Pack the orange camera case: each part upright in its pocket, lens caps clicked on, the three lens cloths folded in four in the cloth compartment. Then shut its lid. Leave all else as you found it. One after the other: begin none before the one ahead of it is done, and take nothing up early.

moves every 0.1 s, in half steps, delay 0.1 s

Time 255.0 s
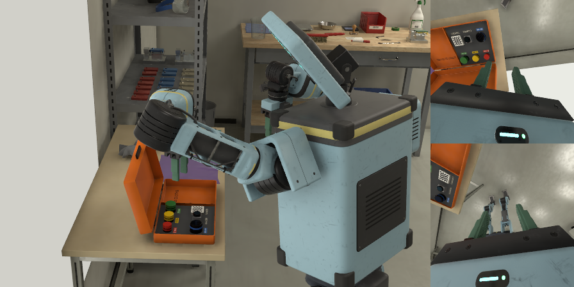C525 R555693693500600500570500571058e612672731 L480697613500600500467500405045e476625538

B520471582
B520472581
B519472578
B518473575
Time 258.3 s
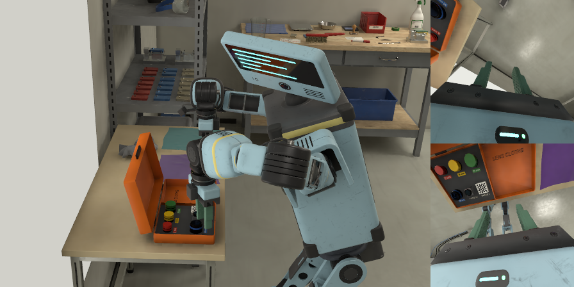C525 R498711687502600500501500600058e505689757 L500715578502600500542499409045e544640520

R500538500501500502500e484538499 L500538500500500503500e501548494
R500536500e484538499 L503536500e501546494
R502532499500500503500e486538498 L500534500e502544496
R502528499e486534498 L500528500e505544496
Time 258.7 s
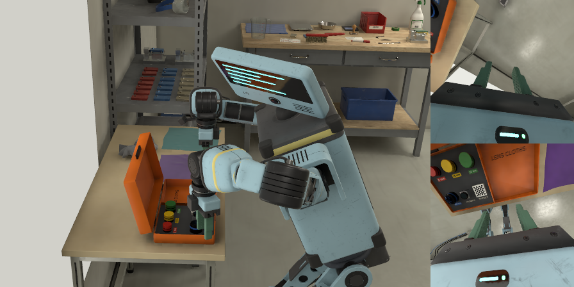C525 R498719688501600500502500600058e501698757 L500724579501600500542500409045e544651519

R500518500e489524499 L500518500501500502500e506534498
hold
hold
hold
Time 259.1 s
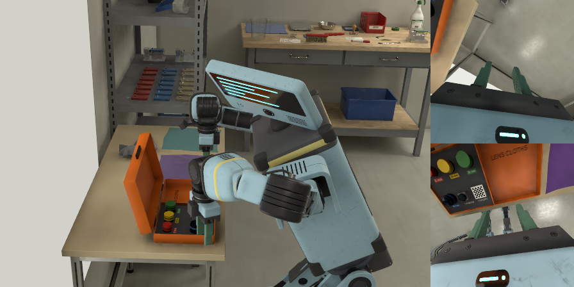C525 R498723687500600500502500600058e499703757 L500727578500600501542501409045e545657518

R500504500500500500500
hold
E497501
E482502
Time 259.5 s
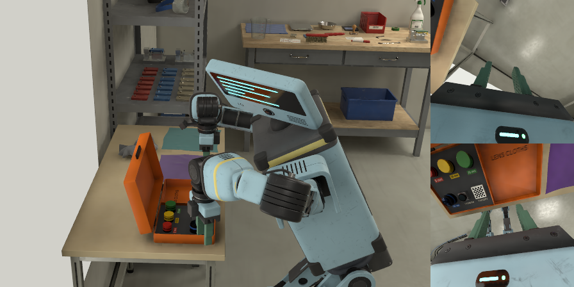C525 R498723687499600500502500600058e499703757 L500727579500600501542500409045e545657518

E457504
E425507
E395510
E369513
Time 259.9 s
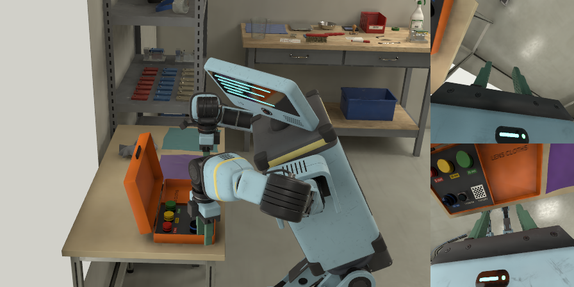C525 R498723687499600500502500600058e499703757 L500728578500600501542500409045e545657518

E350515
E340516
L502500501 E338516
E346515
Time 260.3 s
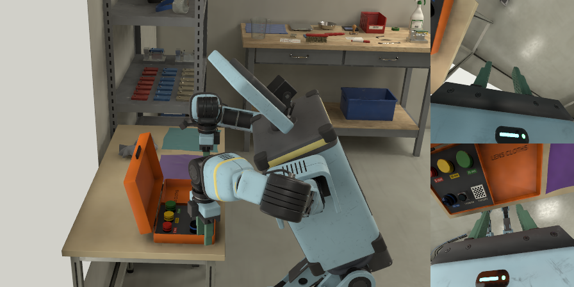C525 R498723687499600500502500600058e499703757 L500728578500600501542500409045e545657518

E362513
R500500500 E385511
E415508
E449505
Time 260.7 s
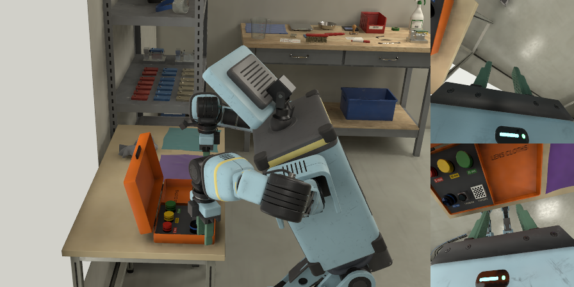C525 R498723687499600500502500600058e499703757 L500727579500600501542500409045e545657518

hold
hold
hold
hold
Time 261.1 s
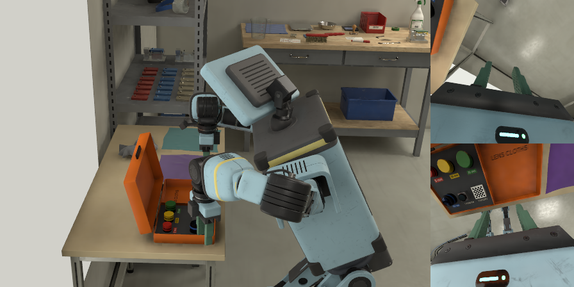C525 R498723687499600500502500600058e499703757 L500727579500600501542500409045e545657518

hold
hold
R496502511
R492504526501502502500e519488529
R486506548501506502500e539474556
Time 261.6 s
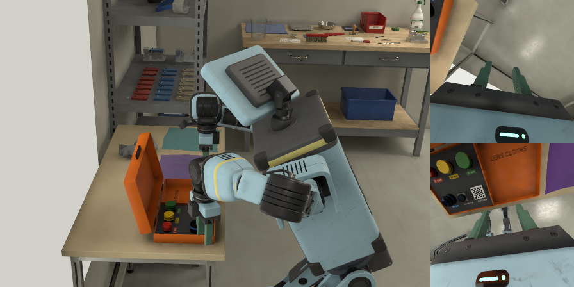C525 R497723689499600500502500600058e500703757 L500728578500600501542500409045e545657518

R478508568501506502500e557466575
R472510583498508501500e572464578
R469512590498510501500e580464575
R469510593500510503500e576480563
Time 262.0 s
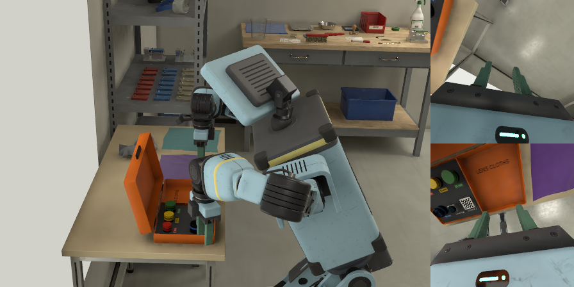C525 R492725704498600500507500600058e511697772 L500727579500600501542500409045e545657518

R470512591501508502500e568500552
R469512593501508502500e561510542
R469512593502510503500e559508536
R466512592502510503500e550512528
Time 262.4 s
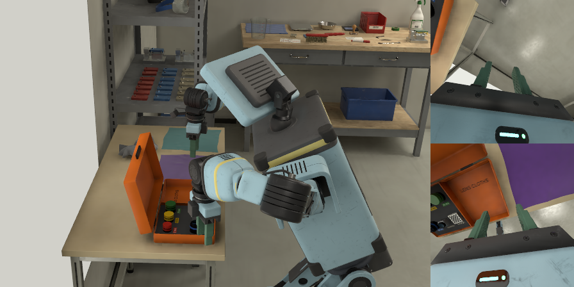C525 R485728724497600500514500599058e526695784 L500728579500600501542501409045e545657518

R461514588502510503497e544506522
R454522583501510502497
R444524576502512503500
R435532563502512503500
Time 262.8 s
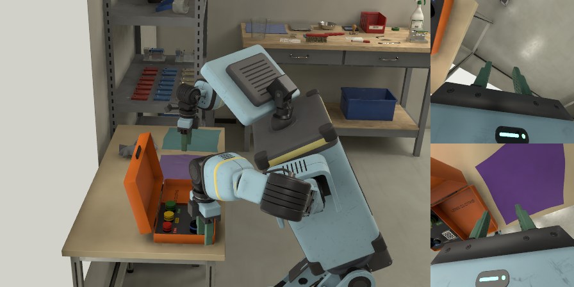C525 R477730740496600501520500598055e535696789 L500727579500600501542500409045e545657518

R425536553502514503500
R417540539502514503500
R414540528502514503500
R412542522502514503500
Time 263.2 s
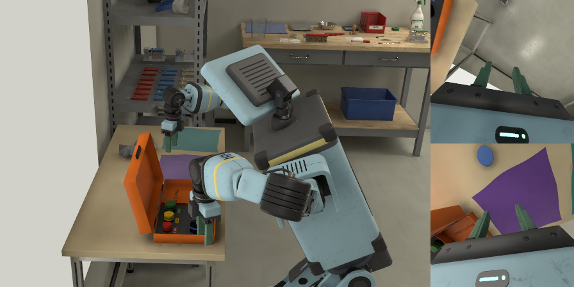C525 R459739753494600503531499595055e531699787 L500728579500600501542500409045e545657518

R413542520501514504500
R413542517501514504500
R417542516502512503500
R434540509502508503500
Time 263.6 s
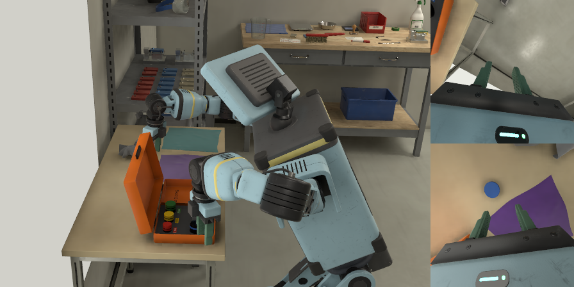C525 R441748757493600503541500591055e519703779 L500727579500600501542500409045e545657518

R454534502
R473524497
R488514497 L500500500
R496508498
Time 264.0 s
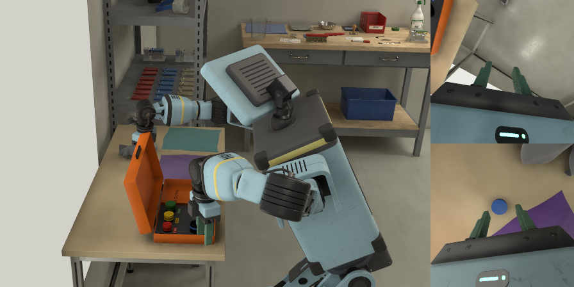C525 R432754758492600504543500590055e512705772 L500728579500600501542500409045e545657518

hold
hold
hold
hold
R500504497
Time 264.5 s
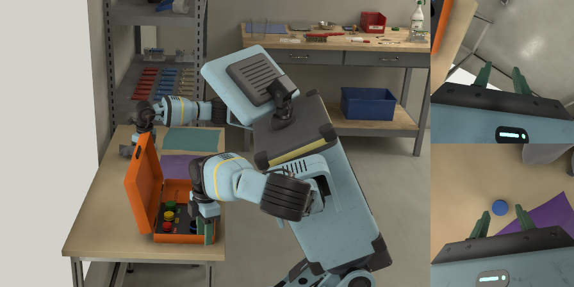C525 R432755758492600504543500590055e512706772 L500728579500600501542500409045e545657518

R500508497
R499516496
R498522491500500500497
R500528493
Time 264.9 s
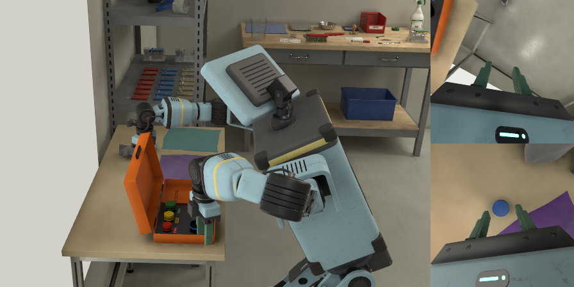C525 R432757757492600504543500590055e512706772 L500728579500600501542500409045e545657518

R499528496
R499522498
R500516500
hold
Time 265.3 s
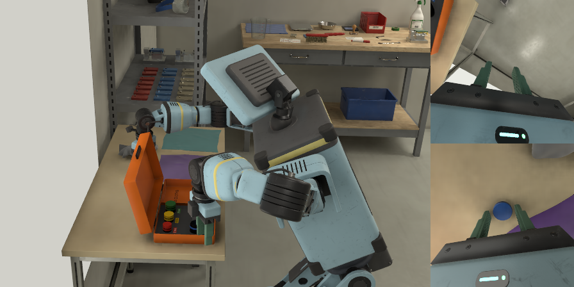C525 R432762756492600504543500590052e511709771 L500728579500600501542500409045e545657518

R500504500
R500502500
hold
hold
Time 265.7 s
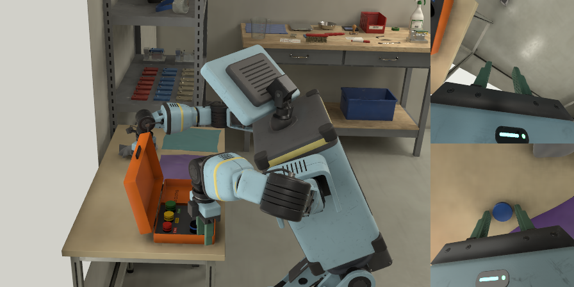C525 R432763756492600504543500590052e512709771 L500728579500600501542500409045e545657518

hold
R500502500500500500497
R500504500500500500492
R501504502500500500492
R500502500500500500492
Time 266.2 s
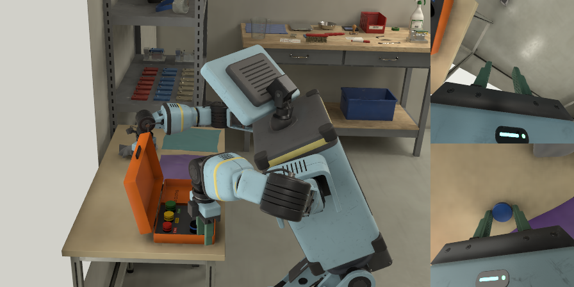C525 R432764756492600504543500590041e512709771 L500728579500600501542500409045e545657518

R500502500500500500492
hold
R500502500500500500492
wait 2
R503494500
R504484499
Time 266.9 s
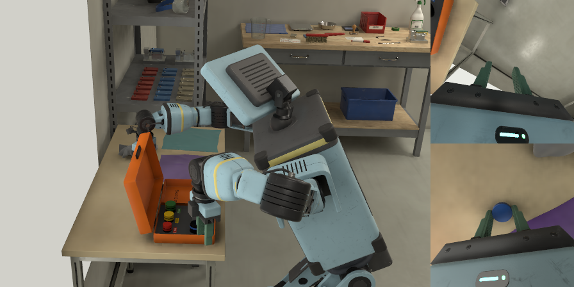C525 R432764756492600504543500590040e512709771 L500728579500600501542500409045e545657518

R507466500
R514452499e508474514
R532444493499498498500
R552446486499494498500
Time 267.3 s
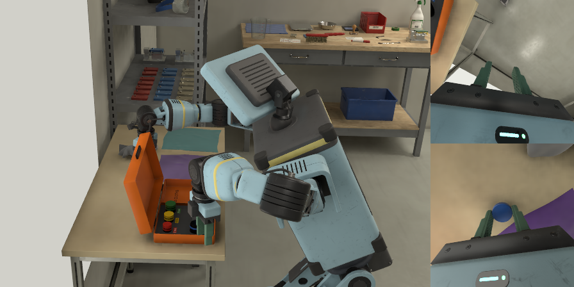C525 R434757756492600504543500590040e513706773 L500728579500600501542500409045e545657518

R572456479499490498500
R587468476499488498500
R593474474499488498500
R595476470499486498500
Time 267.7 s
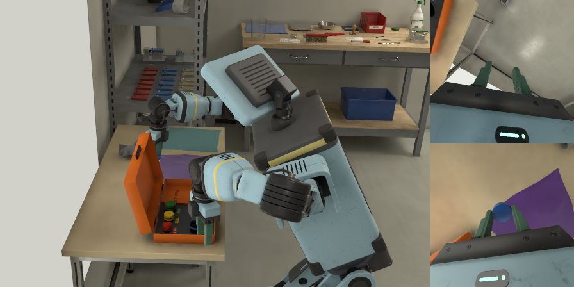C525 R448748753492600504537500593040e523703782 L500728579500600501542500409045e545657518

R592476467499486498500
R589476462499486498500
R583478451499486498500
R574482438499486498500
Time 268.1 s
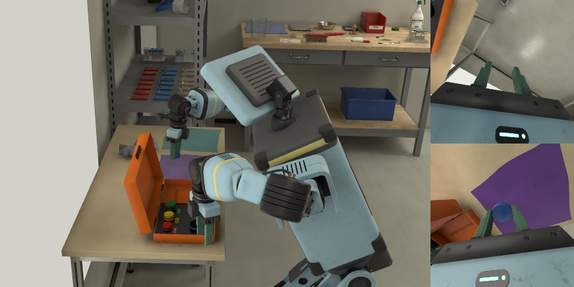C525 R468743746491600503528499596040e535701789 L500728579500600501542500409045e545657518

R559486422499486498500e493492498
R544490411499486498500e467494485
R528494403499486498500e447496475
R516498401499486498500e431506464
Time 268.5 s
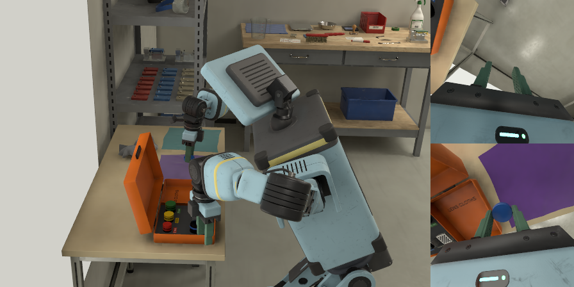C525 R481740731491600502518499598040e534700789 L500728579500600501542500409045e545657518

R511498400499488498500e424502454
R509502401499488498500
R507498401498488501500
R509500401500490500500
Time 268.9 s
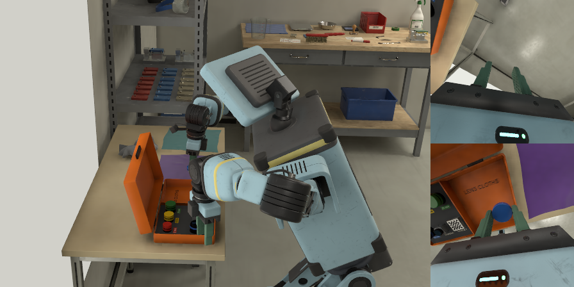C525 R484739710492600501508499600040e518700779 L500727579500600501542500409045e545657518

R509500401500490500500
R508500400500488500500
R509500401498488501500
R509500401498488501500e446494413
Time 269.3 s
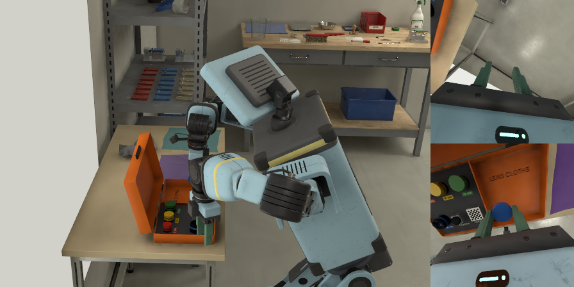C525 R487739688491600501500499600040e503701762 L500728579500600501542500409045e545657518

R508500402497488500500e454478417
R506500404500490500500e460466415
R508504410500490500500e467476418
R506506416498492501500
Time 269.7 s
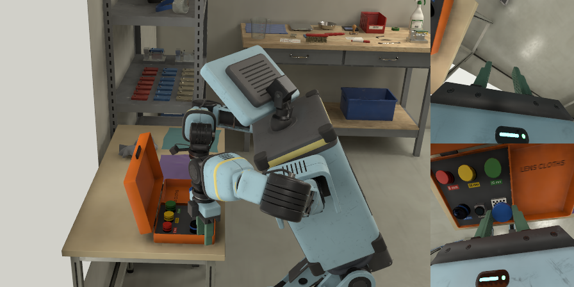C525 R489739667491600500492499600040e493697743 L500728579500600501542500409045e545657518

R504510425498494501500
R504510435500494500500
R503514443500494500500
R501514447
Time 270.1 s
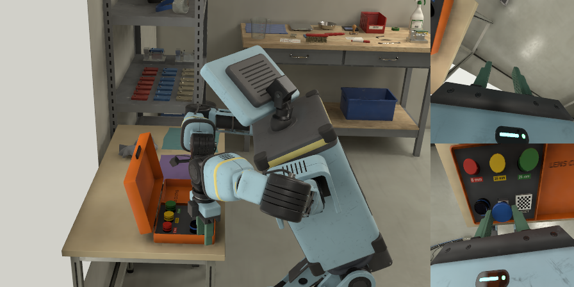C525 R490741650491600500486499599040e488696727 L500728579500600501542500409045e545657518

R502516452498498501500
R501518457498498501500
R500518473
R501518487
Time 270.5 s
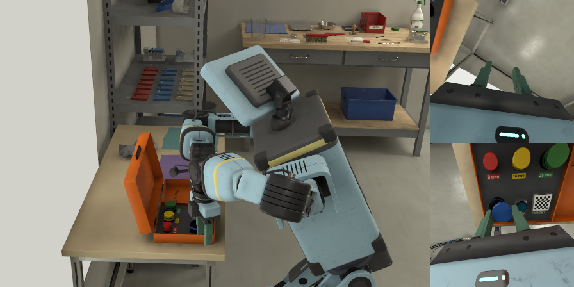C525 R491744641491600499485499599040e487698717 L500728579500600501542500409045e545657518

R499512496
hold
R500500500
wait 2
R500502500
R502504499
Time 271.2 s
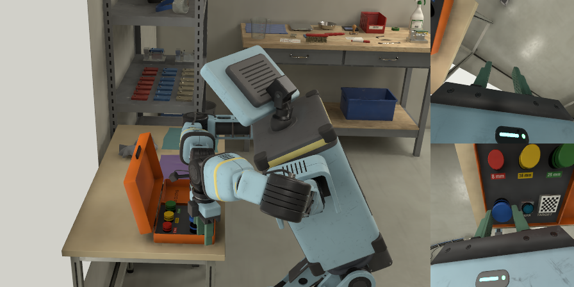C525 R491747638491600499484500599040e487699715 L500728579500600501542500409045e545657518

R502508499
R500510497
R500510497
R502508499
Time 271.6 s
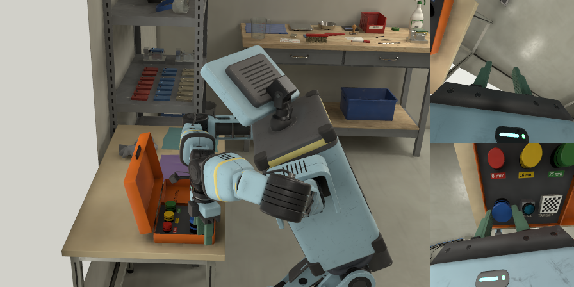C525 R491749638491600499484500599040e487700715 L500728579500600501542500409045e545657518

R502506499
R500506500
hold
R500504500
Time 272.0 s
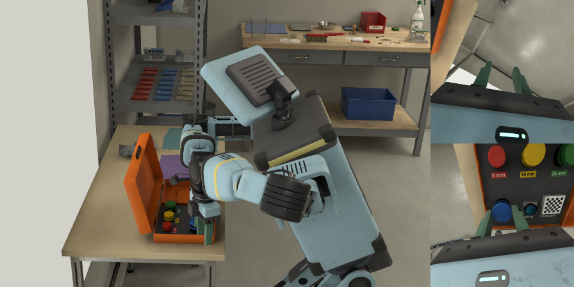C525 R491750637491600499484500599040e487701715 L500728579500600501542500409045e545657518

R500504500
R500504500
hold
hold
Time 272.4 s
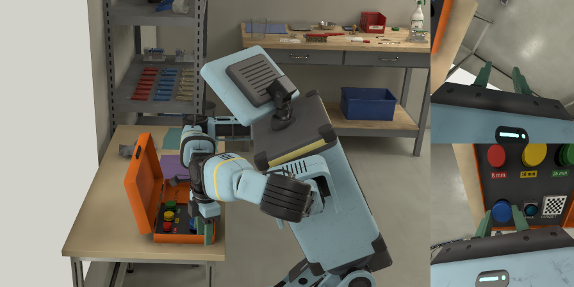C525 R491751637491600499484500599040e487701715 L500728579500600501542500409045e545657518

hold
R500502500
hold
R500504500
R500506500
R500508500
R500510500
R500512500
R501514502
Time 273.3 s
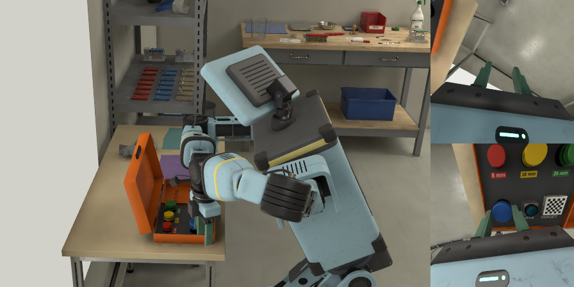C525 R491752637491600499484500599040e487702715 L500728579500600501542500409045e545657518

R500514500
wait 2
R500512500
R500510500
R500508500
R500502500
R500498500
R500494500
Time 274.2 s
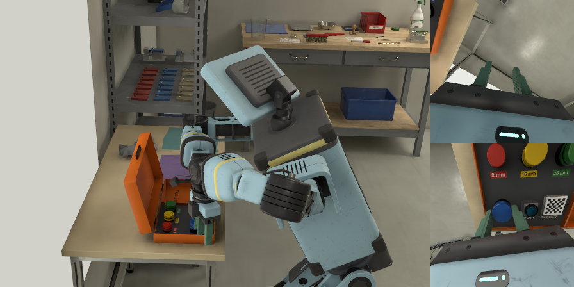C525 R491752637491600499484500599040e487702715 L500728579500600501542500409045e545657518

hold
R500496500
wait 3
R500502500
R500504500500498500510
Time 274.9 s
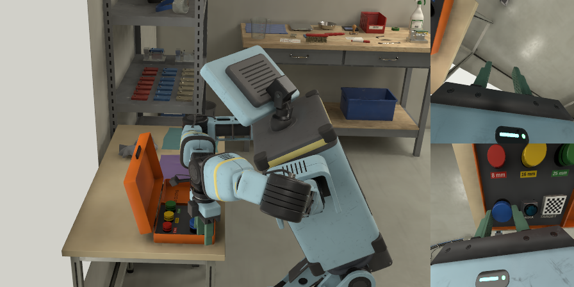C525 R491751637491600499484500599040e487701715 L500728579500600501542500409045e545657518

hold
hold
hold
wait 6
R500494500
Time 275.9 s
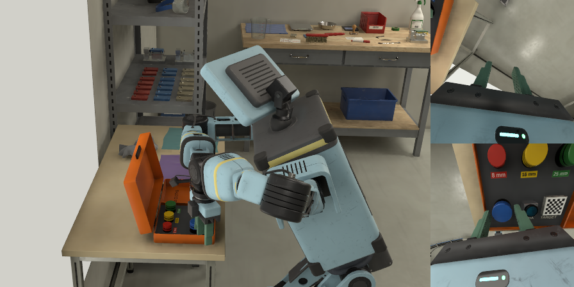C525 R491751637491600499483500599050e487702715 L500728579500600501542500409045e545657518

R500482500
R500466503500502500500
R498456507499506498500
R497458520499516498500
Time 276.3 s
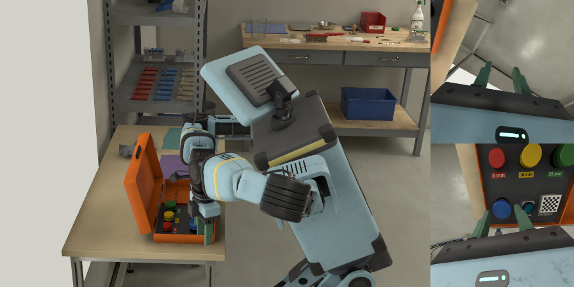C525 R491748638491600499484500599050e487700715 L500728579500600501542500409045e545657518

R495468534498528497500
R495480541496532495500
R494490542498532497500
R494494542498532497500
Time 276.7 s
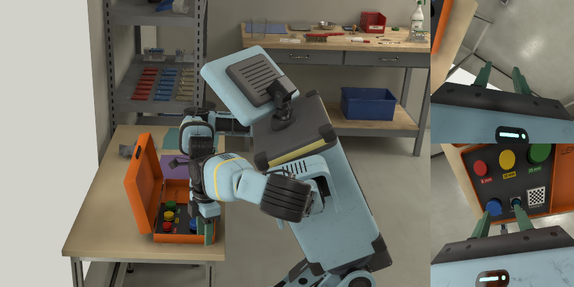C525 R490740645493600498504502600050e487697721 L500728579500600501542500409045e545657518

R494494542496532495500
R495492541496532495500
R495494541499534496500
R494494542499534496500
